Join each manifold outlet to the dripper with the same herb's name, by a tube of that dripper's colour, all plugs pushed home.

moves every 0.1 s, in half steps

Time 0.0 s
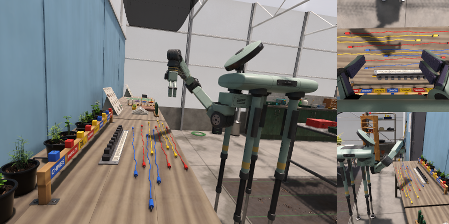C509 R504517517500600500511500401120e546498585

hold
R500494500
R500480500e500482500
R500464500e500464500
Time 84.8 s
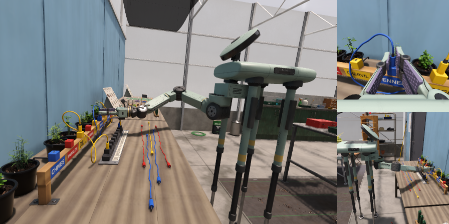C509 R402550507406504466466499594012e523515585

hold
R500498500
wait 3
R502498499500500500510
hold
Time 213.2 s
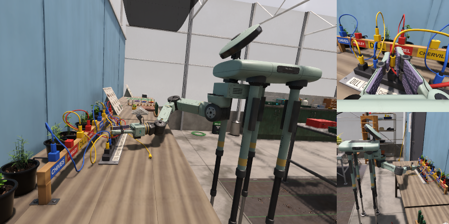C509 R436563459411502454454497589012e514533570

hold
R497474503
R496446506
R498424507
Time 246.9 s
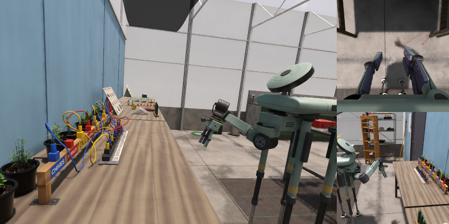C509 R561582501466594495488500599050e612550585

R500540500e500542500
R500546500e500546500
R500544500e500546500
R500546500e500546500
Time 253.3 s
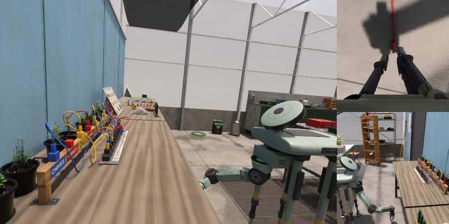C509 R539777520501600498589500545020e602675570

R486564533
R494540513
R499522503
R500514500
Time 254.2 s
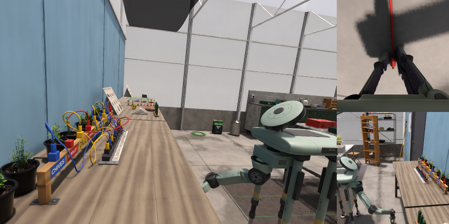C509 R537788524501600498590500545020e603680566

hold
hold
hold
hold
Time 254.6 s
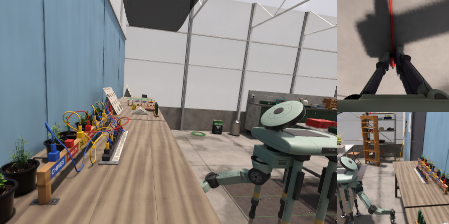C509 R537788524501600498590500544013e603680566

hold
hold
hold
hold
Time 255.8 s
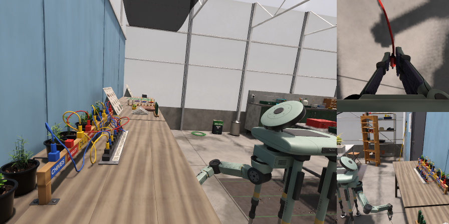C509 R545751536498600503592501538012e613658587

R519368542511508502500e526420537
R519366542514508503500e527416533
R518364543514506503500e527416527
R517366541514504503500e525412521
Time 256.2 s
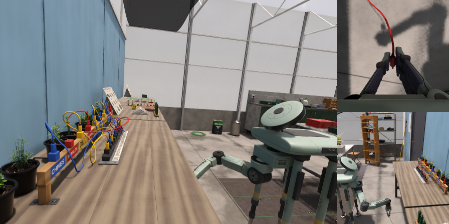C509 R549724544495599513594501534012e619642594

R517366541517502505500
R517364541517500507500
R515364541519498506500
R513362542519496506500e535410502
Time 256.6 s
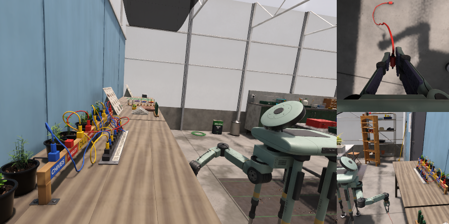C509 R553696553490597524594501534012e626624597

R514366540519494506500e537408497
R515364541520492508500e545414496
R512362540522490507500e550422497
R512362540522486509500e552426492
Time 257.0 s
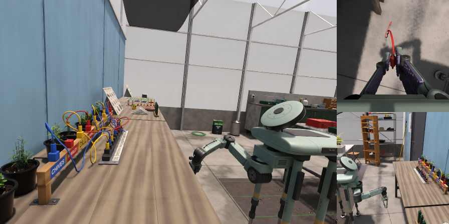C509 R556669561484592536592501539012e635607596

R512362540523484511500e554446496
R512364540524482513500e550474503
R512366538524480513500
R510366539524476515500e554484502
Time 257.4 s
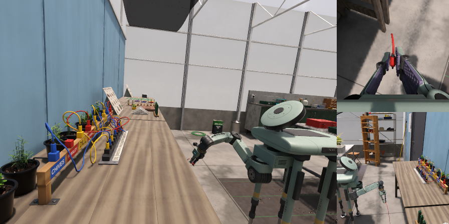C509 R559641569471583548586500551012e647599596

R510362539525474516500e561488504
R510364539524472519500e565492504
R510360539525468523500e569496503
R509362537526466525500e569510507
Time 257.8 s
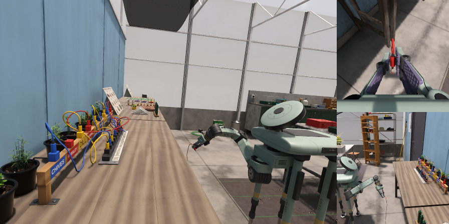C509 R562613576451569553574500567012e660597596

R508362535525464527500e552534513
R507362531521462529500
R507362531519462529500
R506358530518460532500e526538512
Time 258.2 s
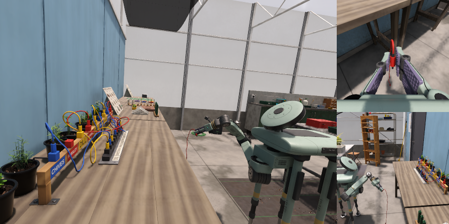C509 R563589582430553548557500582012e669604599

R507358525515464531500e510528509
R504368518511470526500e498512505
R502388510507478519500e487492498
R500416506504488511500
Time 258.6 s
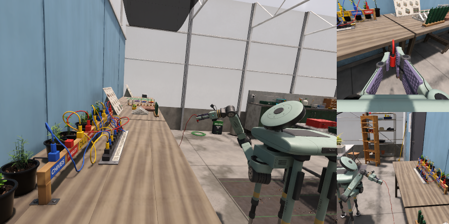C509 R565558586411533533534500594012e669606599

R499456503
R498484501
hold
hold
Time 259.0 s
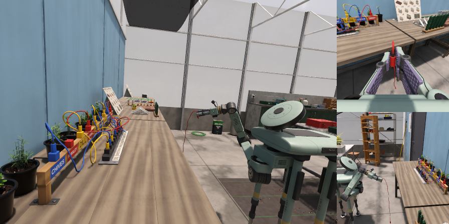C509 R565552586410531531533500594012e668603598

hold
hold
hold
hold
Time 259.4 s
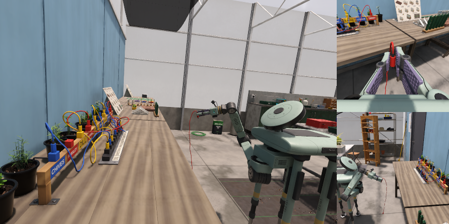C509 R565553586410531531533500594012e668603599

hold
R501500502
hold
hold
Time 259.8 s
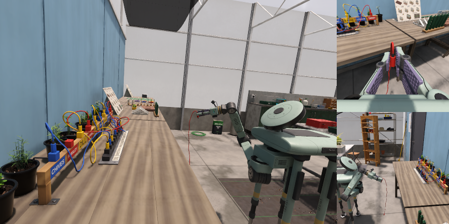C509 R565553587410531531533500594012e668604599

hold
hold
hold
hold
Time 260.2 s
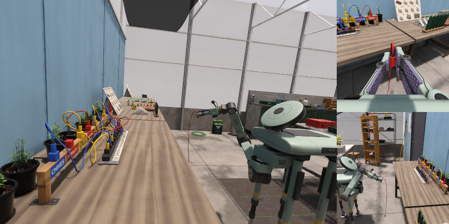C509 R565553587410531531533500594012e668604599

hold
hold
hold
hold
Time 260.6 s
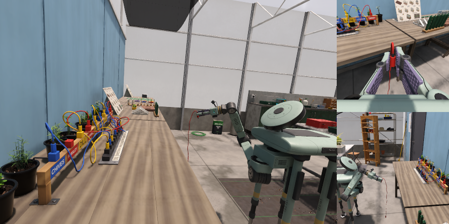C509 R565553587410531531533500594012e668604599

hold
hold
hold
hold
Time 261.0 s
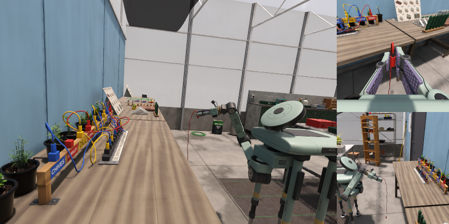C509 R565553587410531531533500594012e668604599

hold
R500498500
R500492500e501494502
R500484500e501484502
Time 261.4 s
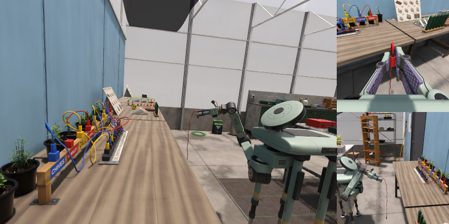C509 R565552587410531531533500594012e667603599

R500476500e503476501
R500472500e502472499
R500464500e500466500
R500456500e500460500
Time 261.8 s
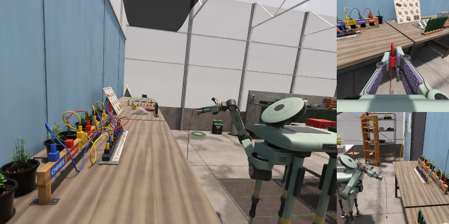C509 R565546587410531531533500594012e668597599

R500450500e497454499
R500450500e497454499
R500450500e499454498
R500456500e500460500
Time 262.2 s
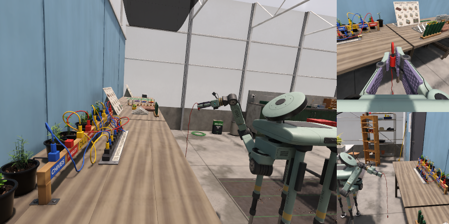C509 R565536586410531531533500594012e667587598

R500460500e501462502
R500456500e501458502
R500456500e503456501
R500456500e502456499
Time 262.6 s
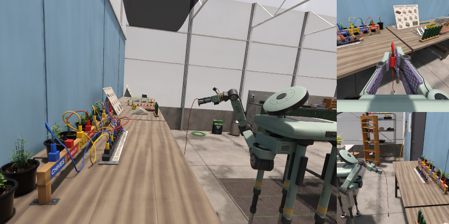C509 R565528586410531531533500594012e667578598

R500456500e500458500
R500460500e501462502
R500458500e501460502
R500458500e503458501
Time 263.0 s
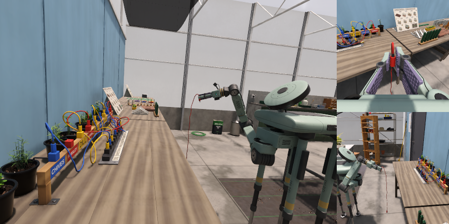C509 R565518586410531531533500594012e667570598

R500456500e502458499
R500458500e500460500
R500460500e501462502
R500456500e501458502
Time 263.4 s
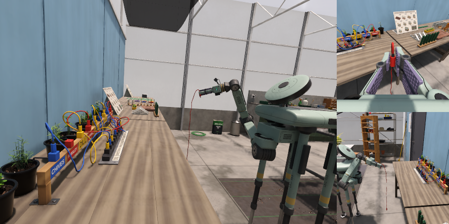C509 R565511586410531531533500594012e667561598

R500456500e503456501
R500452500e500454500
R500456500e500458500
R500456500e500458500
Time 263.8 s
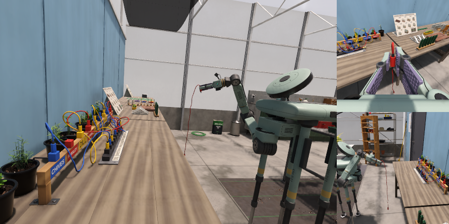C509 R565501587410531531533500594012e667552598

R500458500e503460501
R500458500e503460501
R500460500e501462502
R500456500e500458500
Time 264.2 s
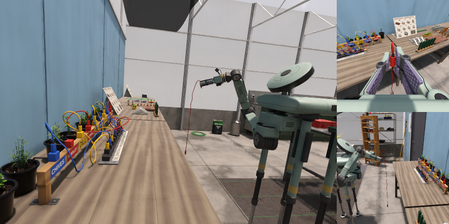C509 R565493586410531531533500594012e667543598

R500456500e500458500
R500458500e503460501
R500458500e503460501
R500460500e503462501
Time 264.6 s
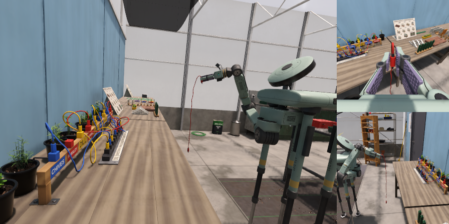C509 R565483586410531531533500594012e667534598

R500458500e500460500
R500462500e501464502
R500458500e500460500
R500460500e501462502
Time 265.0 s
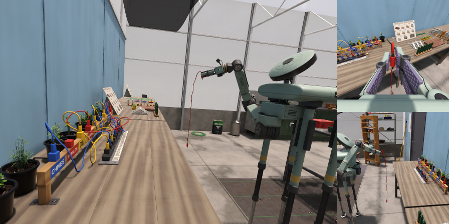C509 R565474587410531531533500594012e667526598

R500456500e500458500
R500460500e503460501
R500454500e502456499
R500460500e501462502
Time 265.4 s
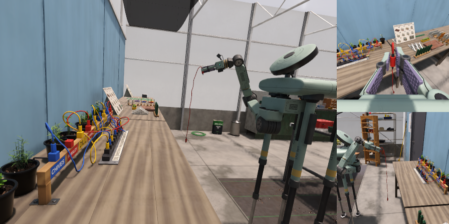C509 R565466586410531531533500594012e667517598

R500456500e500458500
R500460500e501460502
R500460500e503460501
R500468500e505466502
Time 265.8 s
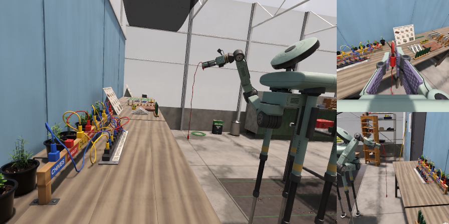C509 R565457586410531531533500594012e667509598

R500476500e505474502
R500482500e503484501
Re501490502
hold
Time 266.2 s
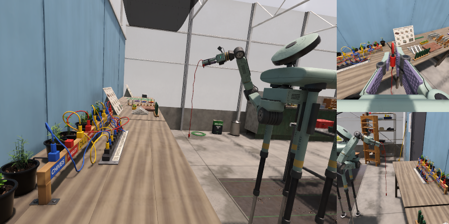C509 R565454587410531531533500594012e668505599

hold
R500498500
hold
hold
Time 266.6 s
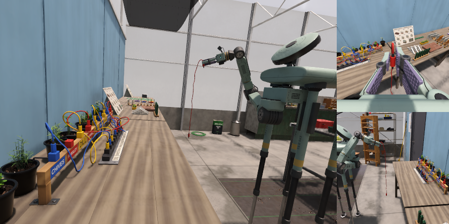C509 R565453587410531531533500594012e668504599

hold
hold
hold
hold
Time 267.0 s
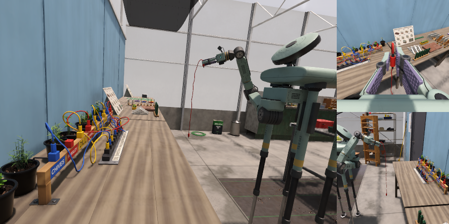C509 R565453586410531531533500594012e668504599

hold
Re490506502
Re460524508
Re430538512
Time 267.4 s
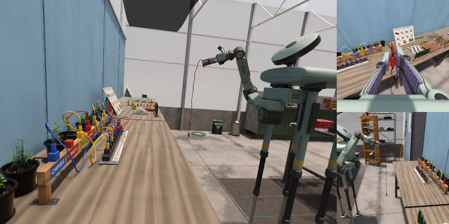C509 R565453586410531531533500594012e665506599

Re414542510
R500500500500500500500e410540503
R500500500e411536496
Re414532491
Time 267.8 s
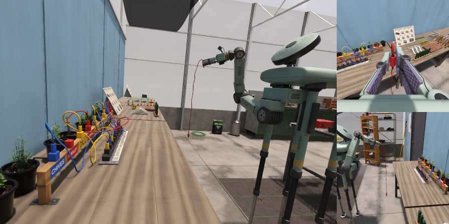C509 R565453586410531531532500595012e647514601

Re414528484
Re413524478
R499488498e437502478
R499454498e489460487
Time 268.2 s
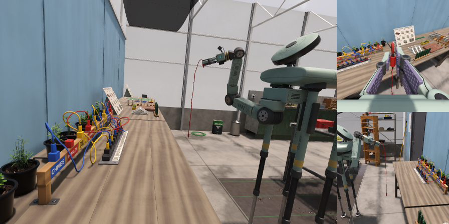C509 R565453586410531530532500595012e630518597

R500422500e538420493
R502410499e559406492
R502410499e551412484
R500410500
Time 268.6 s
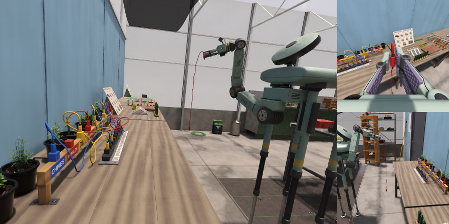C509 R565436586410532531533500594012e639501595

R502424499e495440468
R500456500
R498488501
hold
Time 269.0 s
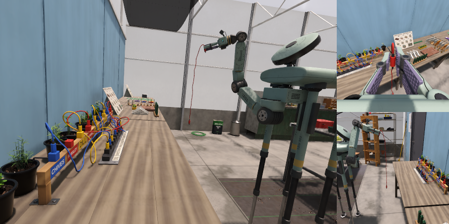C509 R565426586410531531533500595012e638492590

hold
hold
hold
hold
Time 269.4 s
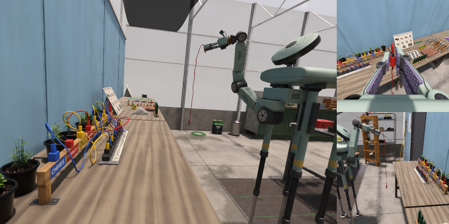C509 R565426586410531531533500595012e638492590

hold
Re475506494
Re454512489
Re443512484
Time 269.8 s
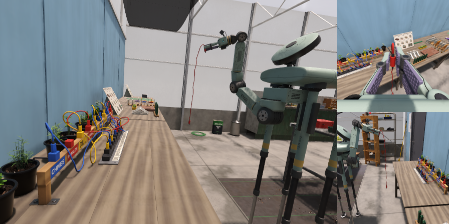C509 R565426586410531531532500595012e634494589

Re459508487
hold
hold
hold
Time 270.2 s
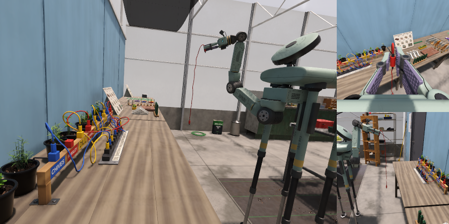C509 R565426586410531531533500595012e628495588

B502500500
B509500500
B520500500
B532501500
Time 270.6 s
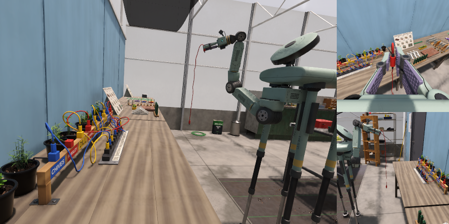C509 R562426586410531531533500595012e625495587

B543501500
B552501500
B560500499
B564501499
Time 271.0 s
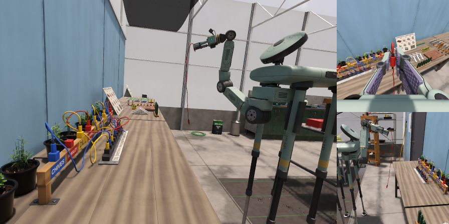C509 R541426583410531531533500595012e605495585

B569501499
B569501500
B569501500
B568501500
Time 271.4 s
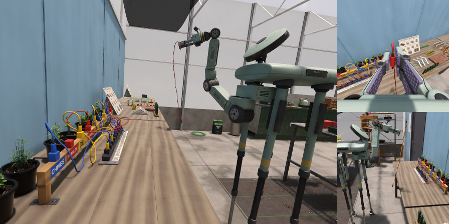C509 R513426580410531531533500594012e577495581

B561501500
B556501500
B546501499
B536500499
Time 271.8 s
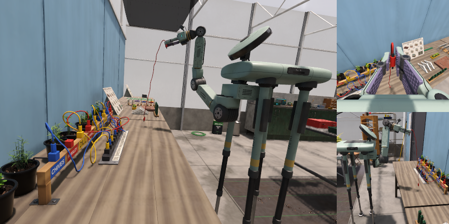C509 R489426577410531531533500594012e554495578

B524500500
B513500500
hold
hold
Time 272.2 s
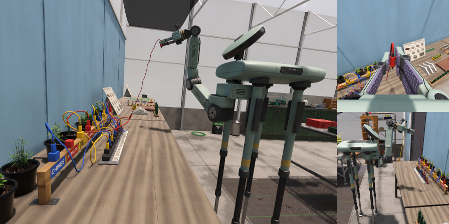C509 R483426576410531531533500594012e547495577

hold
hold
hold
hold
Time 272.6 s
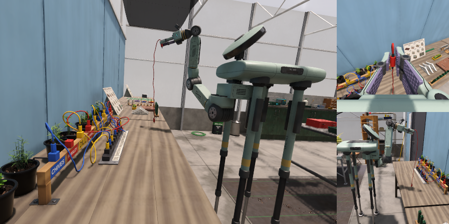C509 R483426576410531531533500594012e547495578

hold
hold
hold
hold
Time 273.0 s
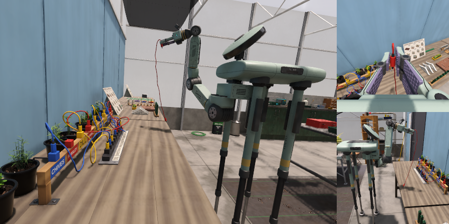C509 R483426576410531531533500594012e547495578

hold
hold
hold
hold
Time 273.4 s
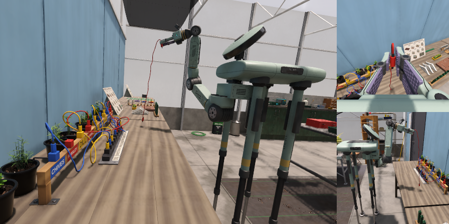C509 R483426576410531531533500594012e547495578

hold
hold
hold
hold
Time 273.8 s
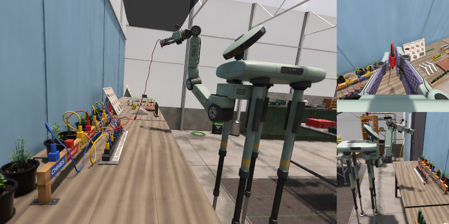C509 R483426576410531531533500594012e547495578

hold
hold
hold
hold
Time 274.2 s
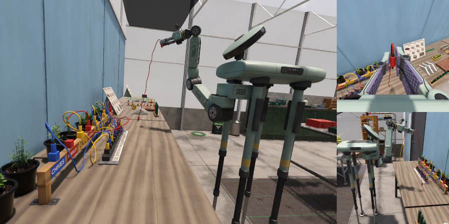C509 R483426576410531531533500594012e547495578

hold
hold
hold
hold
